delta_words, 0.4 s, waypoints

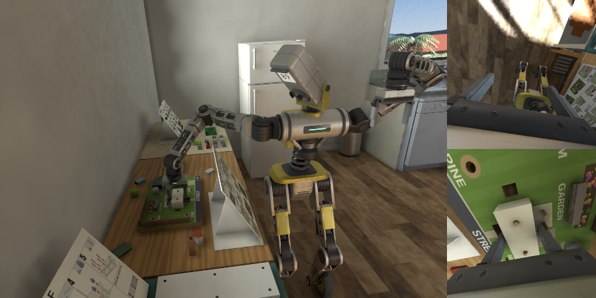R -261 711 1115, -2 99 17, -99 0 -11, 64. L 575 316 921, 0 100 0, -99 0 -11, 110. Base. Camera 1540, -2 39 92, 100 5 0

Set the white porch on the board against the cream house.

R right 7 up 42 near 16 tipnear 1 ccw 4 L right 0
